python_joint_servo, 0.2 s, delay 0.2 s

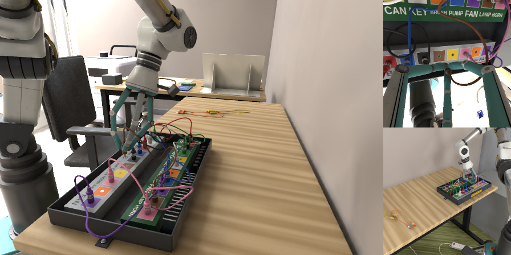R joints 11 131 -9 130 -59 77 9, 283 -351 92, -37 -12 -92, -87 -30 39, 8, tips 0 -10 198, 9 4 198, -9 6 199. Torso joints 153. Base. Camera 187 -887 346, 44 82 -36, 89 -46 2
arm.servo_j([0.189, 2.290, -0.161, 2.276, -1.023, 1.344, 0.156])
arm.gripper.move(0.008)
arm.move_thumb(0.000, -0.010, 0.198)
arm.move_index(0.009, 0.004, 0.198)
arm.move_middle(-0.009, 0.006, 0.199)
torso.move(0.153)
base.move(0.000, 0.000, 0.000)

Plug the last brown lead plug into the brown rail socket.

arm.servo_j([0.161, 2.279, -0.165, 2.281, -1.047, 1.314, 0.175])
arm.move_thumb(0.000, 0.004, 0.193)
arm.move_index(-0.011, -0.006, 0.189)
arm.move_middle(0.012, -0.007, 0.189)
